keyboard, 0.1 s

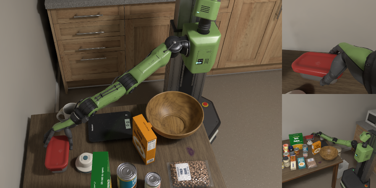R -351 1201 809, -17 80 -58, -98 -20 1, 96, tips 14 -10 123, 22 103 125, 4 100 125, -13 98 122. Camera 1255, 1 72 69, 100 -2 0

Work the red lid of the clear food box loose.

> d5 s5 k2 e1 x15
